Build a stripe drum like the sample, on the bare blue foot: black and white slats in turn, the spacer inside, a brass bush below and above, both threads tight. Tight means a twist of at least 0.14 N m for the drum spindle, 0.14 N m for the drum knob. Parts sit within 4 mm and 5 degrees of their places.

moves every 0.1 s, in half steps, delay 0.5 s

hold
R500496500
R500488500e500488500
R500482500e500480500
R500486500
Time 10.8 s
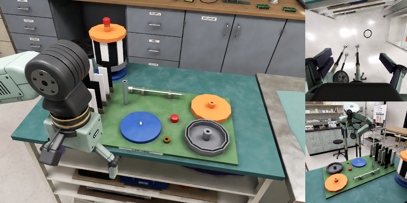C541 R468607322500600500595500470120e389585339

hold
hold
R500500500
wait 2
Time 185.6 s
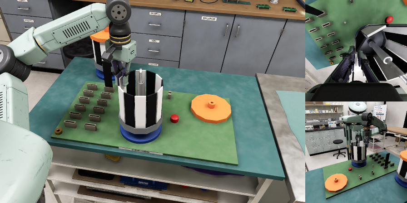C541 R479617415500600500588500453016e399592395

R500486500
R501470502502500499500e505480491
R502452505504492498500e509468485
R502444514505480498500
R499458533507456497500
R491482554510430498503
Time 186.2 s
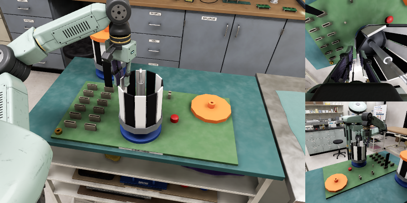C541 R479616415500600500588500453018e399592395

R475508572508410499503
R463524584504400500500
R451534592500394500500
R447538593497394499500
R443538593496394495500
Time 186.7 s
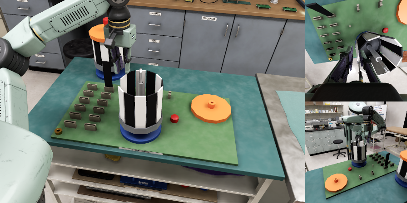C541 R479606422501600505598500482019e401584391

R445538592496396495500
R451534581498408495500
R460530568498422496500
R469520549501444497500
R482512530501468497500
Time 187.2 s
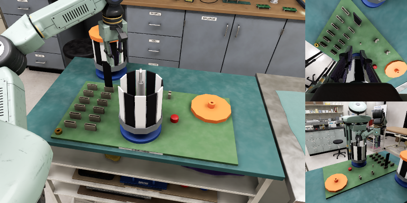C541 R466614446497600503571500570021e402584391

R493506514502484499500
hold
hold
hold
R497504499
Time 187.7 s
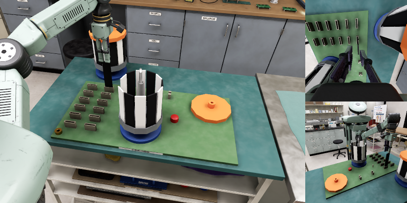C541 R456620461500600500517500598021e404587394

R496510500500502500500
R496524500
R496534502
R496540502
R498538501
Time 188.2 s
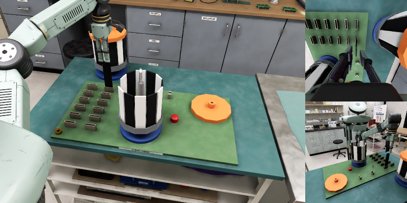C541 R456621462500600500515500599021e404587394

R500528500
R500518500
R500508500
hold
hold
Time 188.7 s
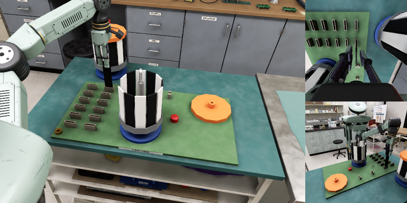C541 R455629462500600500516500599021e400591394

R500500500500500500479
hold
hold
hold
hold
hold
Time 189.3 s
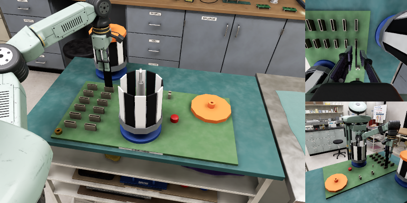C541 R455632462500600500516500599021e399592395

hold
hold
hold
hold
R500488500
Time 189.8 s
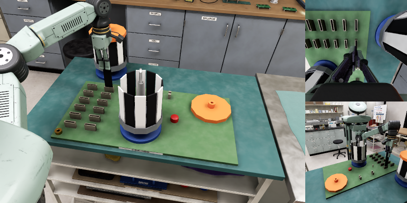C541 R455632462500600500516500599003e399592395

R500472500
R501444497
R501424497500502500500
R504420489500510500500
R507428475500520500500e517464484
R511446451500538500500
R514464428500556500500
R521484405500572500500
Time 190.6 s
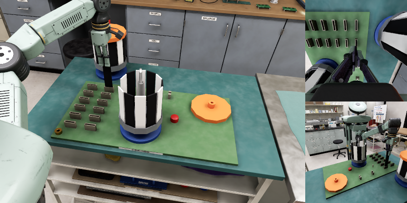C541 R455624462500600500516500599003e403588394

R526494390498584501500
R528500385498588501500
R530500384497586499500
R534502389496578500500
R536502394496570502500
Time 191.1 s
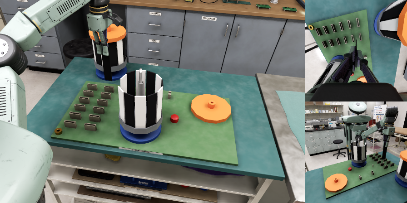C541 R458609450500600501547499588003e398581388

R538504409498556501500
R536504427497540499500
R528504450497526499500e511500504
R519502474497516499500
R510502489
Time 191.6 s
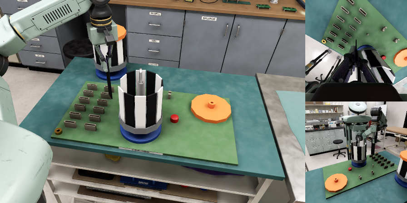C541 R466609420500600501595500532003e390583385

hold
R500500500500500500500
hold
R502500499
R507502501
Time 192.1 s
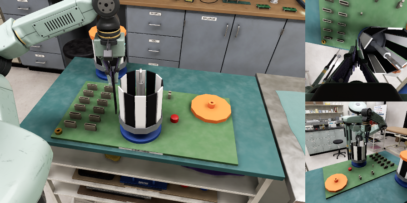C541 R473609406500600500600500504003e392583387

R512502503501502502500
R516502506
R516502506
R508504503502500499500
R503506501
R500514500
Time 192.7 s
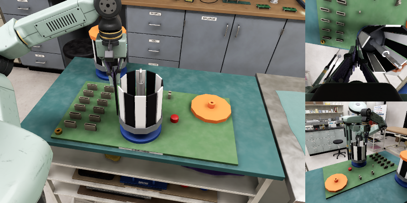C541 R475610406500600500600500503003e393583387

R500522500
R500526500
R500524500
R500518500
R500510500
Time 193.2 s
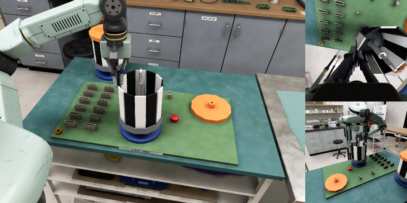C541 R477611407499600501600500503003e395583388

R500504500
hold
hold
R500500500500500500512
hold
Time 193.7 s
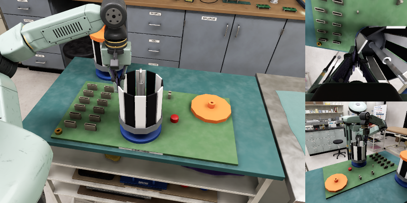C541 R477617407500600501600500503003e394586389

hold
hold
hold
hold
R500486500
R498470501
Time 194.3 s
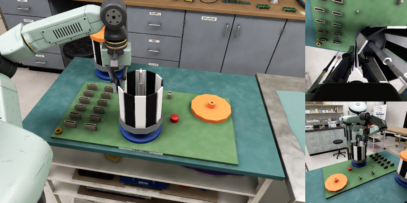C541 R477617407500600501600500503017e393586389

R490452502
R479442507
R462450513
R450470516e473494484
R452486515e469500485
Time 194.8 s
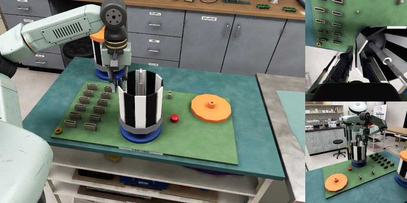C541 R477615407500600501600500503018e394585389

R465494511e476502491
R483500505
hold
hold
hold
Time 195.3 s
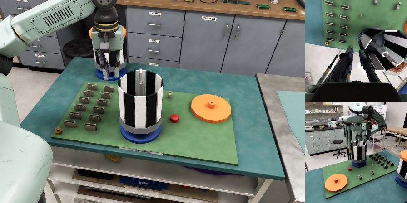C541 R468604410500600501600500503018e390582385

B504499500
B515496499
B531491499
B543488499
B547487499
B543488498
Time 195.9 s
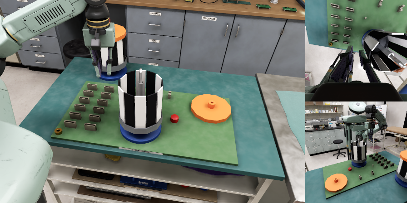C541 R465604411500600501600500503018e388583385

B530492499
hold
hold
hold
hold
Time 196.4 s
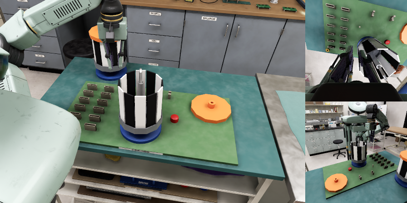C541 R475604427500600501600500503018e400583403

hold
hold
hold
R513508501498498501528
R530516504496498500500
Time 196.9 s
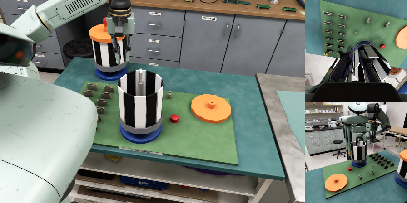C541 R478603431500600501600500503018e402583405

R558530507493496499500
R578542509491494500500
R594552511491492500500
R598552514490492498500
R600554513488492499500
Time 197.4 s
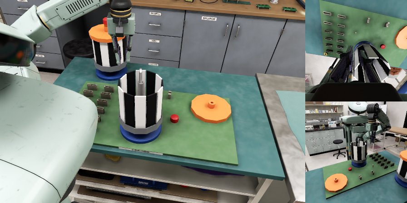C541 R480605432499600500600501503020e404583407

R602554512488490499500
R605554510488484497500
R606554508487476495500
R603552505489464494500
R606552503486452493500e568526509
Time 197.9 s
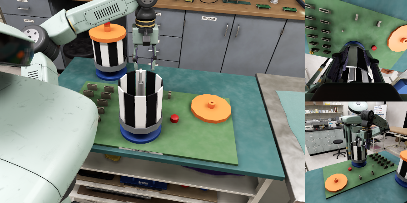C541 R502616435500600491600501509046e423587416

R607552501485440491500
R605550500486434489500
R607550499487430486500
R603546500489430485500
R590540500490438487500
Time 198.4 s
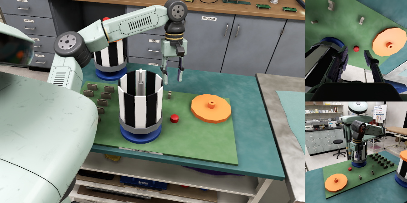C541 R529630437506598479595501531046e445595421

R572532501493450488500
R551522501495466489500
R531514501499478492500
R513504501
hold
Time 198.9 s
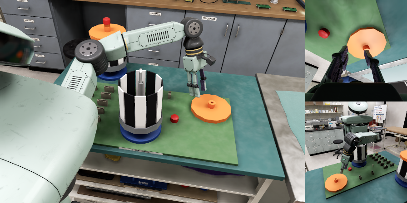C541 R557643436528593477562501579046e456602422

hold
R500500500
R500502500
R500510500
R500518500
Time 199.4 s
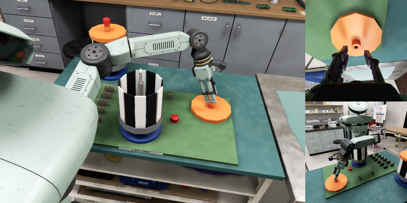C541 R566648436538591482543500590046e457603422

R500530500500498500500
R500536500
R500532500
R500522500
R500510500
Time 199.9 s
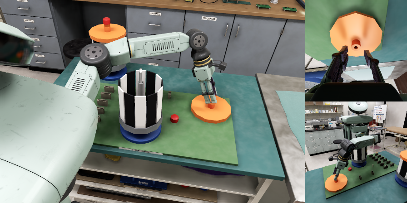C541 R566650436538591482543500590046e457604423

hold
hold
R500500500500500500460
R500500500500500500460
R500500500500500500460
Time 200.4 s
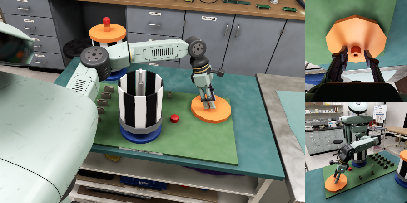C541 R566656436538591482542500591046e456607424

R500500500500500500461
hold
hold
hold
hold
R499488498
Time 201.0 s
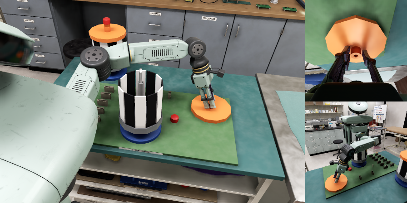C541 R566656436538591482542500591029e456607424

R496472495
R487442486501498502500
R477416477501496502500
R469400470502496504500
R465394465502494504500e481468491
R464396463502494505500e488492499
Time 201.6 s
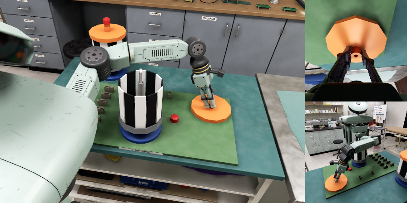C541 R566655436538591482542500591029e455606424

R462398464501494506500e493494499
R454400466501496506500e492488497
R445406465501496506500e483474490
R433414468503496507500e469460485
R425418468502496510500
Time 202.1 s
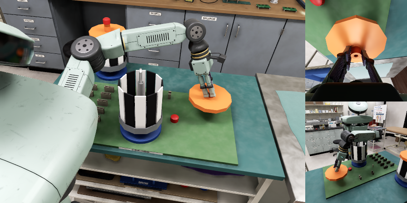C541 R559632429537592486538499593029e450597421

R416426469502496510500
R410430470502496510500
R406430471502496510500
R406430470503498512500
R406438471502498510500
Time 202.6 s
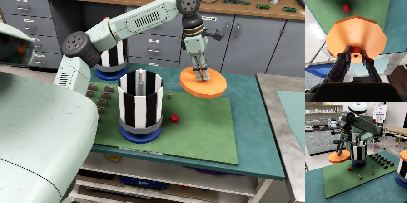C541 R545607420532594489534499594029e444589418

R409446472501496506500
R407462478497494497500
R409484483494494487500
R419506490491494480500
R432518495492494477500e402552495
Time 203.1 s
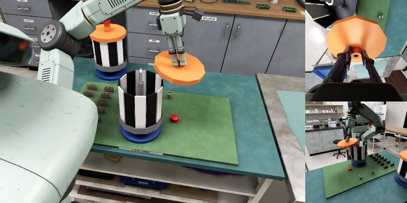C541 R521589412524597493531499595029e429579412

R453518497495494483500e424542492
R471512498495496489500e452532495
R487506499497500493500e478518499
hold
R498500501500500500500
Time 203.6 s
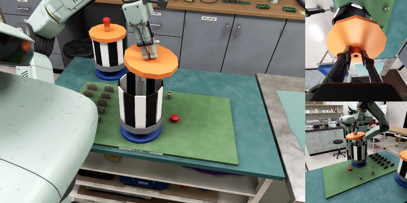C541 R498584407534594492525499597029e406586410

hold
hold
hold
hold
R501500502
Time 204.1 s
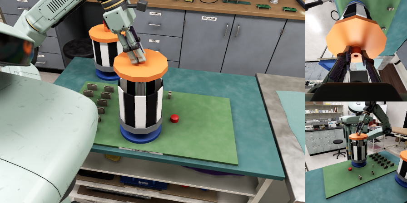C541 R493586407541591490523500597029e399590409

hold
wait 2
R499500498
R499502498498500501500
R499504498
R500508500
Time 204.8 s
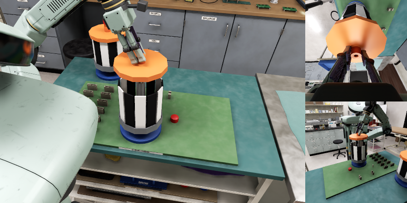C541 R493587407541591491523500597029e399590409

R500516500
R500522500
R500526500
R500526500
R498520501
R498512501
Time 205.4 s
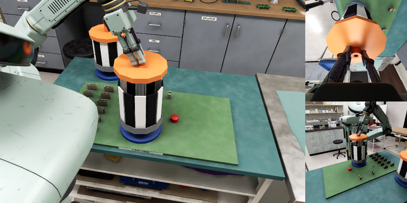C541 R493589407541591490523501597029e399591409

hold
hold
hold
hold
R500508500
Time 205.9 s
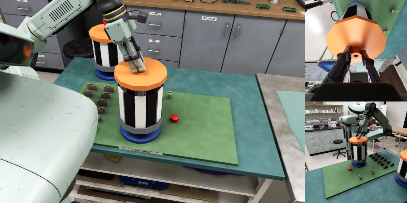C541 R493595407541591490523501597029e397595410

R499518498
R500528500
R500532500
R500532500
R498524501
R500514500
R500508500
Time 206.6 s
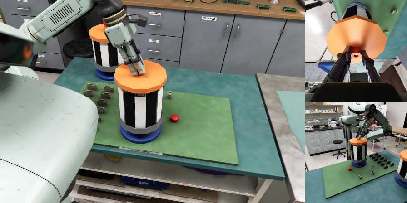C541 R493598407541591490523500597029e396597411

hold
hold
hold
hold
R499500498500500500517
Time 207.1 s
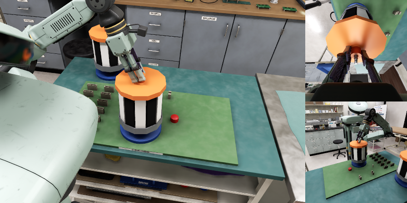C541 R493604407541591490523501597029e394601411

hold
R500500500
hold
hold
hold
hold
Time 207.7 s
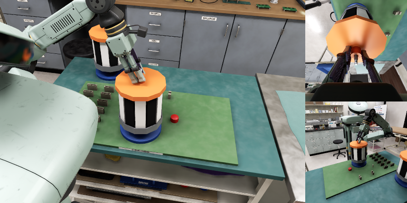C541 R493605407541591490523501597035e394601411

hold
R492494501
R480488504
R461482511500502500500
R444480516501506502500
R427492523503514507500e461496471
R418510528504524514494e454486459
R411532526505540517500e450484452
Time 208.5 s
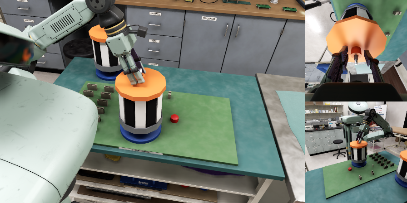C541 R492604407541591490523501597046e393601411

R409552523509552520500e452486451
R411566517513564520500e452484447
R413576510518572521500e454480440
R415580505519576518500e455492443
R418582503520578515500e453498438
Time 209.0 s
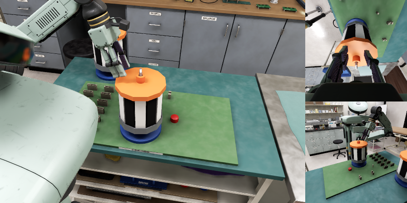C541 R474603413533593487536500593045e383600402

R420580498516574511500e449502429
R419578490509568505500e446506419
R420574478496552500500e451518423
R426570467481536497500e460516430
R430568455465520496500e469508435
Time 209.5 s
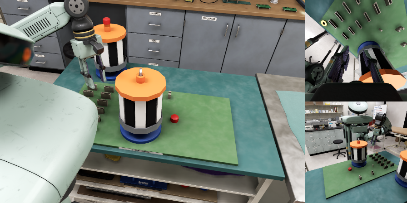C541 R452622416509599487583499556040e370598388

R429562444456508495500e478506444
R439552446456502495500e485506461
R453542457463500496500e494492472
R468528473473500499500e500488485
R479516483485500500500
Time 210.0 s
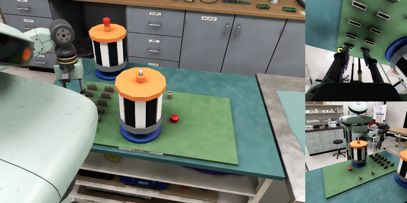C541 R431642411502598482599500510040e358601368

R490506493494500501500
hold
hold
hold
R502506499
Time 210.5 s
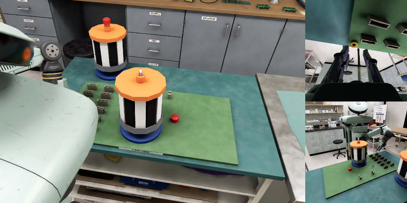C541 R418653399505587452600499509040e356602361

R502514499
R502524499
R501528497
R501522497501500502500
R502514499
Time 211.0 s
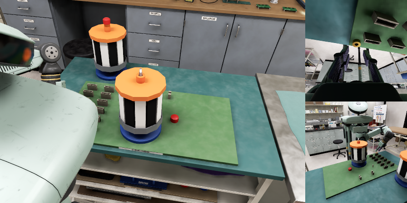C541 R418654399505587450600500509040e356602361

R500508500
hold
hold
R500500500500500500460
hold
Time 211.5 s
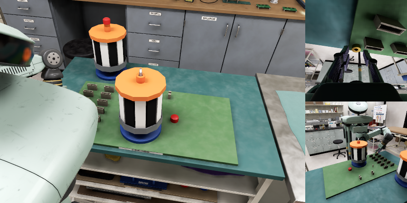C541 R418660398504587450600501509040e355605362

hold
hold
hold
hold
hold
hold
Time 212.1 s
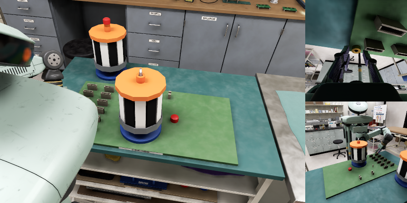C541 R418660398504587450600500509032e355605362

R504488500
R512474501500498500500
R528450503500494500500e514462507
R545428504502488499500
R563414505503484501500e524454520
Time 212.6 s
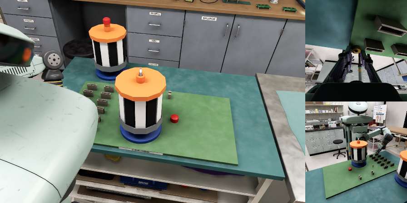C541 R418660398504587450600500509023e355605362

R572412505502482499500e522476534
R577410505502480499500e521492548
R579406506502478499500e527488551
R577410505502480499500e532486553
R577410505502480499500e536486556
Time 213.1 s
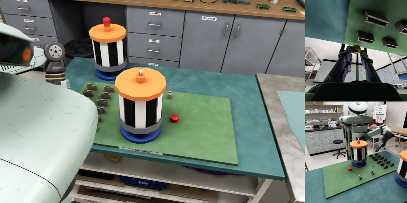C541 R425648399507588452599501515023e359596364

R577410505502480499500e541478554
R579408505502480499500e549476557
R579410505502480499500e554484563
R579410506502480499500e562486566
R580412508502480499500e571480561
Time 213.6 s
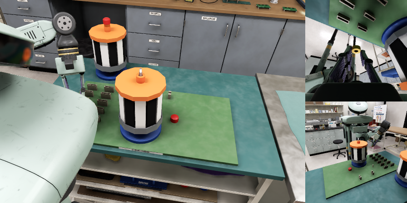C541 R445624401514589457595501532023e367592378

R583422509500482500500e576480558
R589442513497484499500e580490563
R592464516496488495500e580498561
R586486517493492494500e567502547
R575500517493496494500e558512542
